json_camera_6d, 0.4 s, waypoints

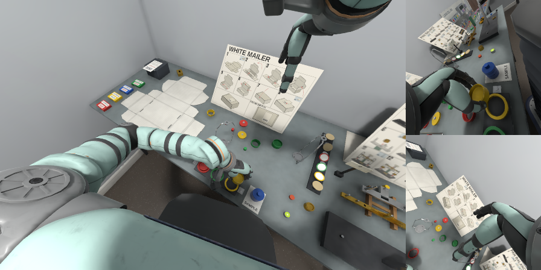R 162 -126 273, 3 55 84, 31 -80 51, 81, tips 13 -10 103, 18 89 104, 3 90 105. L 131 158 511, 5 62 78, -100 9 -1, 36, tips 13 -15 104, 18 -64 106, 3 -63 105. Base. Head 17 52. Camera 595, -3 -54 -84
{"right": {"position": [0.162, -0.126, 0.273], "rotation": [-0.950, -0.247, 0.191, 0.311, -0.799, 0.514], "gripper": 0.081, "thumb": [0.013, -0.010, 0.103], "index": [0.018, 0.089, 0.104], "middle": [0.003, 0.090, 0.105]}, "left": {"position": [0.131, 0.158, 0.511], "rotation": [0.079, 0.779, -0.622, -0.996, 0.092, -0.011], "gripper": 0.036, "thumb": [0.013, -0.015, 0.104], "index": [0.018, -0.064, 0.106], "middle": [0.003, -0.063, 0.105]}, "base": [0.000, 0.000, 0.000], "head": [0.299, 0.901]}

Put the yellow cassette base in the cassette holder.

{"right": {"position": [0.163, -0.126, 0.274], "rotation": [-0.950, -0.247, 0.191, 0.311, -0.799, 0.515], "gripper": 0.081, "thumb": [0.013, -0.010, 0.103], "index": [0.018, 0.089, 0.104], "middle": [0.003, 0.090, 0.105]}, "left": {"position": [0.116, 0.170, 0.517], "rotation": [0.079, 0.770, -0.634, -0.996, 0.090, -0.014], "gripper": 0.021, "thumb": [0.014, -0.029, 0.101], "index": [0.017, -0.055, 0.103], "middle": [0.003, -0.057, 0.104]}, "base": [0.000, 0.000, 0.000], "head": [0.299, 0.900]}
